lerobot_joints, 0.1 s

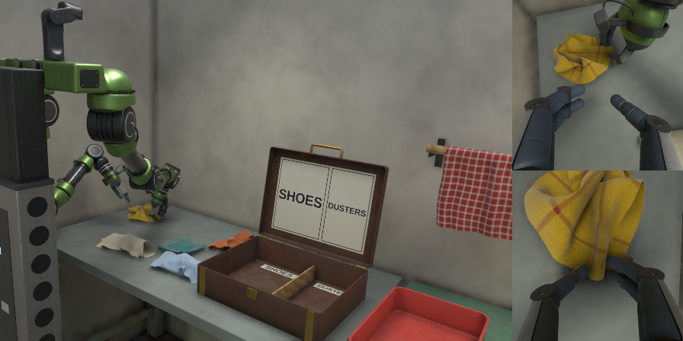R joints -29 44 42 23 -102 15, 616 159 806, 24 35 -90, 95 12 30, 23, tips 0 -20 146, 12 20 147, -12 20 146. L joints 14 -8 132 48 -110 71, 466 214 921, 53 -5 -85, -25 -96 -10, 36, tips 0 27 145, 12 -26 147, -12 -26 147. Torso joints 592. Base. Camera -783 -1378 1532, 80 56 -23, 58 -81 5
{"right_j1.pos": -29.4, "right_j2.pos": 44.1, "right_j3.pos": 42.0, "right_j4.pos": 22.8, "right_j5.pos": -102.1, "right_j6.pos": 14.8, "right_grip.pos": 18, "right_thumb_x.pos": 0.0, "right_thumb_y.pos": -20.0, "right_thumb_z.pos": 145.8, "right_index_x.pos": 11.5, "right_index_y.pos": 20.0, "right_index_z.pos": 146.8, "right_middle_x.pos": -11.5, "right_middle_y.pos": 20.3, "right_middle_z.pos": 146.4, "left_j1.pos": 14.2, "left_j2.pos": -7.6, "left_j3.pos": 131.9, "left_j4.pos": 47.8, "left_j5.pos": -109.8, "left_j6.pos": 71.0, "left_grip.pos": 29, "left_thumb_x.pos": 0.0, "left_thumb_y.pos": 27.3, "left_thumb_z.pos": 145.5, "left_index_x.pos": 11.5, "left_index_y.pos": -25.7, "left_index_z.pos": 146.6, "left_middle_x.pos": -11.5, "left_middle_y.pos": -26.1, "left_middle_z.pos": 146.6, "t1.pos": 591.8, "forward.pos": 0.0, "left.pos": 0.0, "turn_left.pos": 0.0}

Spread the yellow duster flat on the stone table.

{"right_j1.pos": -29.4, "right_j2.pos": 44.1, "right_j3.pos": 42.0, "right_j4.pos": 22.8, "right_j5.pos": -102.1, "right_j6.pos": 14.8, "right_grip.pos": 11, "right_thumb_x.pos": 0.0, "right_thumb_y.pos": -14.0, "right_thumb_z.pos": 145.8, "right_index_x.pos": 11.5, "right_index_y.pos": 15.0, "right_index_z.pos": 146.8, "right_middle_x.pos": -11.5, "right_middle_y.pos": 15.3, "right_middle_z.pos": 146.4, "left_j1.pos": 14.2, "left_j2.pos": -7.6, "left_j3.pos": 131.9, "left_j4.pos": 47.8, "left_j5.pos": -109.8, "left_j6.pos": 71.0, "left_grip.pos": 28, "left_thumb_x.pos": 0.0, "left_thumb_y.pos": 27.4, "left_thumb_z.pos": 145.4, "left_index_x.pos": 11.5, "left_index_y.pos": -25.8, "left_index_z.pos": 146.5, "left_middle_x.pos": -11.5, "left_middle_y.pos": -26.2, "left_middle_z.pos": 146.6, "t1.pos": 591.8, "forward.pos": -0.1, "left.pos": 0.0, "turn_left.pos": 0.0}
